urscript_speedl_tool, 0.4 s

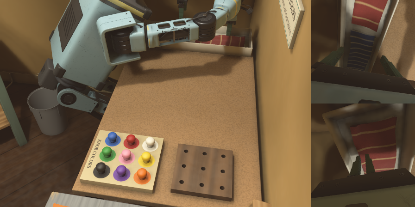R 363 880 1497, 0 100 1, -17 1 -98, 14. L 125 772 1490, 0 100 0, -19 0 -98, 110. Base. Camera 1730, -1 67 74, 100 1 0

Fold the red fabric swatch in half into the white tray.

speedl(in_tool([-0.008, 0.026, -0.102, -0.02, 0.00, -0.02]), a=5) # right
rq_move(171) # right
speedl(in_tool([0.000, 0.000, 0.000, 0.00, 0.00, 0.00]), a=5) # left
rq_move(0) # left
set_base([0.000, 0.000, 0.000])
